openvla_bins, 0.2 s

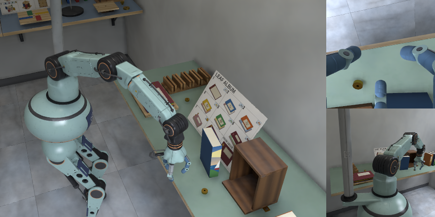R 46 262 1479, 0 79 61, 30 -58 76, 60, tips 0 -38 147, 33 19 147, -33 19 147. Base. Camera 1198, 0 -79 -61

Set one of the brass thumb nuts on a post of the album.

128 128 128 128 128 128 107 128 128 128 128 128 128 128 128 128 138 106 135
